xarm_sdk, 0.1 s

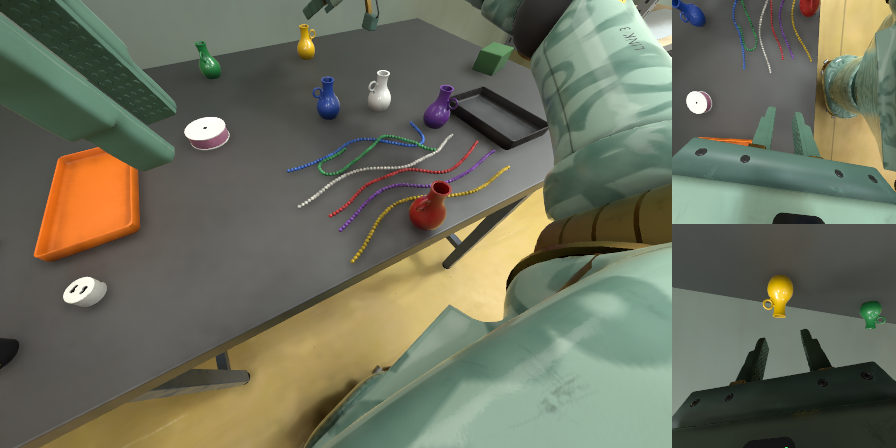R 841 -449 120, 85 11 -52, -26 94 -23, 46. L 421 -34 202, 6 -29 -96, -89 41 -18, 24. Camera 269 -45 270, 43 -35 -83, -63 -78 0
right.set_servo_cartesian([840.9, -449.2, 120.4, -155.7, 55.4, -144.2])
right.set_gripper_position(356)
left.set_servo_cartesian([420.5, -34.2, 201.8, -169.2, -13.4, -117.4])
left.set_gripper_position(189)

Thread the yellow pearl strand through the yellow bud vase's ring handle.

right.set_servo_cartesian([854.7, -453.8, 106.9, -168.2, 60.8, -158.8])
left.set_servo_cartesian([420.4, -34.1, 201.8, -169.2, -13.4, -117.4])
